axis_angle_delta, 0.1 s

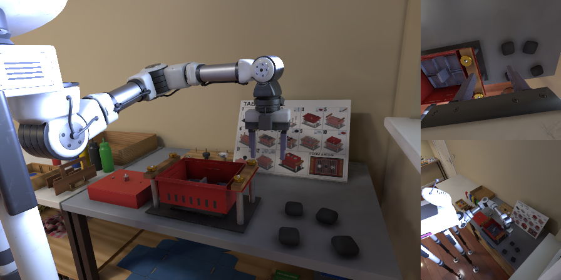R 646 -297 179, -1 0 -100, 32 -95 0, 68. Base. Camera 34 -621 423, 73 63 -28, 64 -77 -6

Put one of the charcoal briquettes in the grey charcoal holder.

position: 2.1 -4.2 -2.5; rotation: -0.03 -0.02 1.00 0.7
base: 0.0 0.0 0.0
